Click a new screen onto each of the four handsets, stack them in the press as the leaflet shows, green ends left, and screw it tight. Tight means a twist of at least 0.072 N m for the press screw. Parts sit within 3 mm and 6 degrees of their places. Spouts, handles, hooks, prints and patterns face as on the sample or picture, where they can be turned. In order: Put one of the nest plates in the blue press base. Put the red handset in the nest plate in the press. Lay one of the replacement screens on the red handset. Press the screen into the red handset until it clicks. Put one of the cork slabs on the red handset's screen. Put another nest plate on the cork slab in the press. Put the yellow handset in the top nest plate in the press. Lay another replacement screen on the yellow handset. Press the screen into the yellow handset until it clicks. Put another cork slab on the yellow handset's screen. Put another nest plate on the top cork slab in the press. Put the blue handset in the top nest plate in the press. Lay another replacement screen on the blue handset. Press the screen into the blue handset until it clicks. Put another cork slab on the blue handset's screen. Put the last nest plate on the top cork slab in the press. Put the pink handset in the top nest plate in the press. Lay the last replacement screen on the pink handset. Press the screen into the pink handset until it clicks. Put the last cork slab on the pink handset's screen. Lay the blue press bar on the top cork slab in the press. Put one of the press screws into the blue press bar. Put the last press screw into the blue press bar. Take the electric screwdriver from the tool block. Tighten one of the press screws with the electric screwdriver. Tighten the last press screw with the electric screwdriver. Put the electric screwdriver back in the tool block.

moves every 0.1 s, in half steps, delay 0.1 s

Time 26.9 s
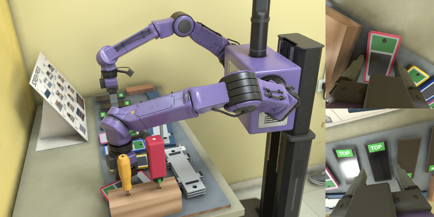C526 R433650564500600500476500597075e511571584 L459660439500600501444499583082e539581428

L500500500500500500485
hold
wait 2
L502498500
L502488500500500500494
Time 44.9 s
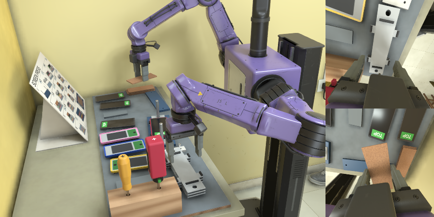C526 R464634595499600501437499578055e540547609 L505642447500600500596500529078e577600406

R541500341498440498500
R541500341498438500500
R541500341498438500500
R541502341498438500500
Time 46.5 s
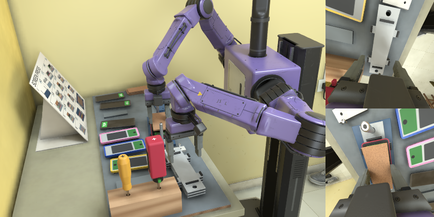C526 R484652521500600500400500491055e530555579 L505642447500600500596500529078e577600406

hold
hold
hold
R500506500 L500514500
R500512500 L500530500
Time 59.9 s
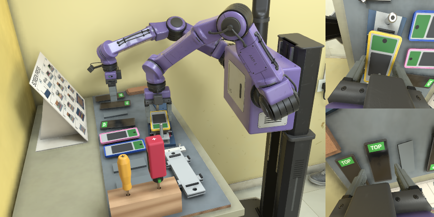C526 R430651586500600500514500401076e505584621 L484650522500600500400500490071e547551487

R500548500 L500518500
R500538502 L500512500
R500526502
R502514500
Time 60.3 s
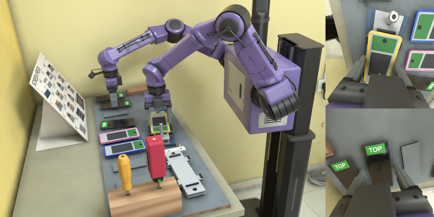C526 R430658585500600501515500401076e504586621 L484653521500600500400500490071e545552487

hold
L500502500498500500500
R500500500
hold
hold
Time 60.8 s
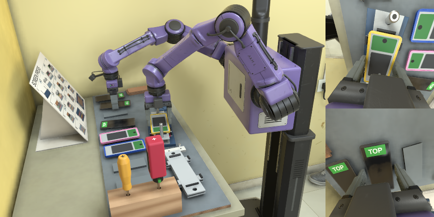C526 R430660585500600500515500401076e504587621 L484653521500600500400500490071e545552487

R500500500500500500486 L500502500498500500510
L500502500498500500507
hold
hold
R500494500 L502496500
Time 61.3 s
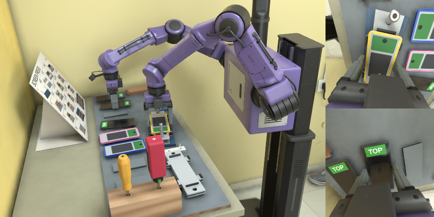C526 R430660585500600500515500401065e504587621 L484653521500600500400500490078e545552488

R500484500500500500496 L502490500
R502464498500502500500 L502478498500504500500
R503440495500504500500 L503462491500510500500
R512416484500510500500 L505448479500524500500
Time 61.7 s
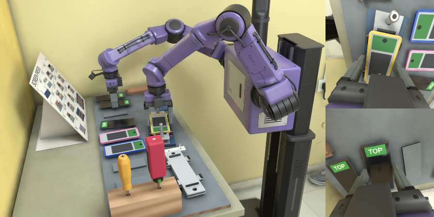C526 R430658586500600500514500401065e504586621 L484652521500600500400500491078e546552488

R523396470500520500500e521454494 L512440460500544500500
R539396453500532500500 L517438443500562500500
R552410435500544500500 L519438428500578500500e526486399
R562436423500554500500 L520446422500584500500e525496391
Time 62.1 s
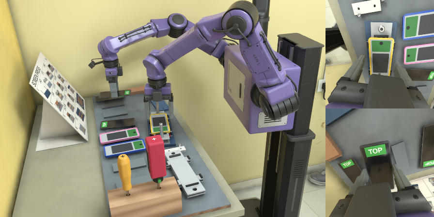C526 R433643582500600500504500400065e508579621 L485643516500600500401500512078e550548480

R567464416500560498500 L519458420500588500500e522504389
R569484416500562498500 L519474420500590498500e519512394
R567494416500560498500 L520486422500590498500e516520396
R567498416500560500500 L519496420498590498500e516528398
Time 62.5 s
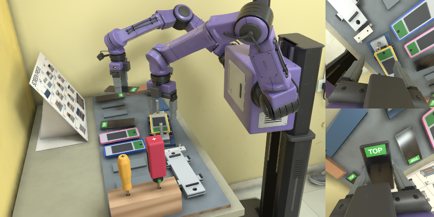C526 R445635568500600500472500404065e513569616 L489635503499600500419499558078e555548461

R569498416500560500500 L521500420498590500500e518534398
R569500416500562500500 L521502420498590500500e520542401
R569500414500562498500 L522500422500590500500e519556394
R569500414498562498500 L522500422500588498500e519570392
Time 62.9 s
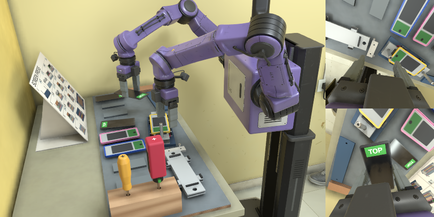C526 R456634554499600501440500420065e518562609 L493634490500600500459500591078e558554444

R569500414498562500500 L522500422498588498500e522574397
R569500416500562500500 L519500420498588500500e523584403
R569500416500560500500 L521500420498590500500e526590411
R568500418500560498500 L521502420500590500500e530590422
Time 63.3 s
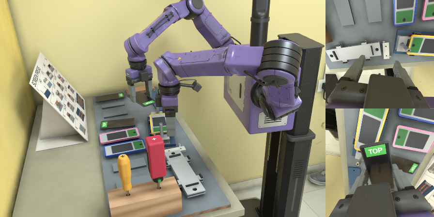C526 R468634540499600500416500446065e524556598 L496634477500600500510500600078e562566426

R566502418498558500500 L521506420500590500500e534586434
R557514428500552500500 L520514422498588500500e535582444
R547530442500542500500 L520524422498588500500
R534548460500528498500 L520534424498588498500
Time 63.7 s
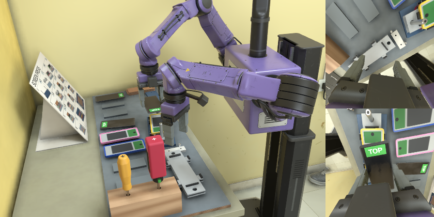C526 R479635527499600500403499477065e531552587 L500635463499600501558500581078e568581414

R519564477498516498500 L518540426498584498500
R509566491 L516540437498574498500
R502554498 L513532453498556498500
R502534500 L509520470500536500500
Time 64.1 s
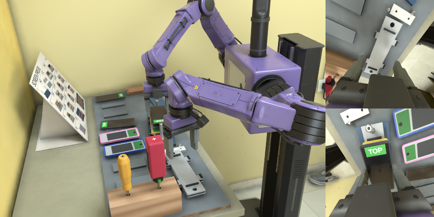C526 R484644521500600500401500490065e531554581 L504641451500600500590500544078e575595407

R500516502
L503502495500506500500
hold
hold
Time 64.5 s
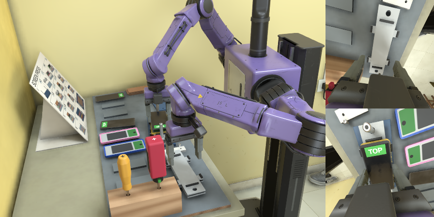C526 R484649521500600500400500490065e530555580 L505644447500600500596500529078e577600406

hold
R500506500 L500500500
R500512500
R500516500
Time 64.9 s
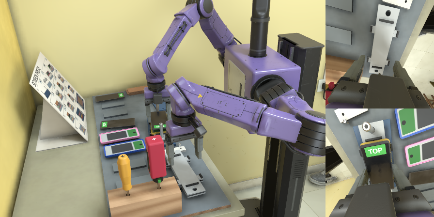C526 R484649522500600500401500490065e530555580 L505644447500600500596500529078e577600406

R500516500
hold
hold
hold
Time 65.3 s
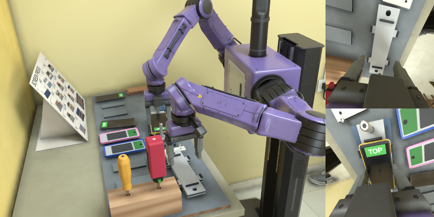C526 R484651521500600500401500490065e529555579 L505644447500600500596500530078e577600406

R500502500500502500510
R500502500500502500506
hold
hold
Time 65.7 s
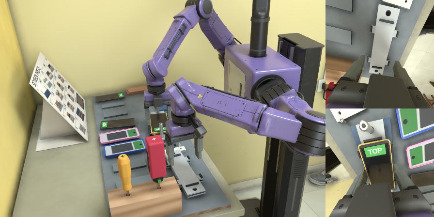C526 R484652521500600500400500491071e529556579 L505644447500600500596500530078e577600406

R500498500
R500494500
R500488500
hold
hold
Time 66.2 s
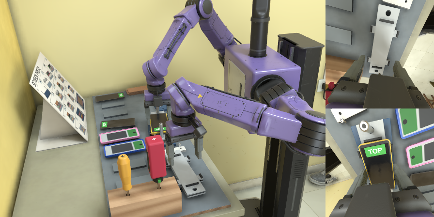C526 R484651521500600500400500491071e529555579 L505644447500600500596500530078e577600406

hold
hold
R500498502502500500465
hold
hold
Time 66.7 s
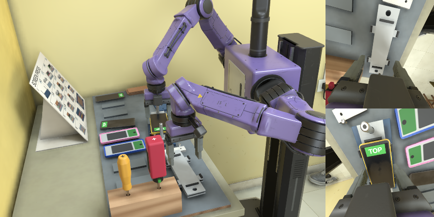C526 R484650521500600500400500491059e530555579 L505644447500600500596500530078e577600406

R500500500
R500502500
R500506500
R500510500
R500518500
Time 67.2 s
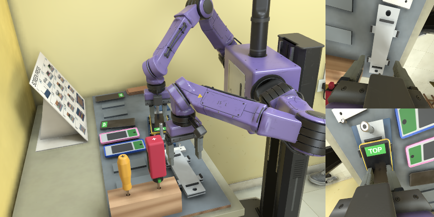C526 R484650522500600501400500491036e530555579 L505644447500600500596500530078e577600406

R500524500
R500530500
R500534500
hold
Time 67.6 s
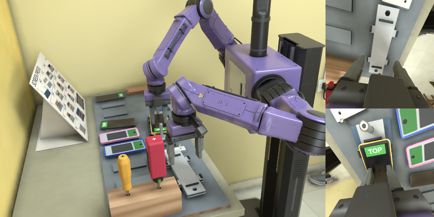C526 R484651522500600500400500491036e529556578 L505644447500600500596500530078e577600406

R500530500
R500510500
R500490500
R500484500
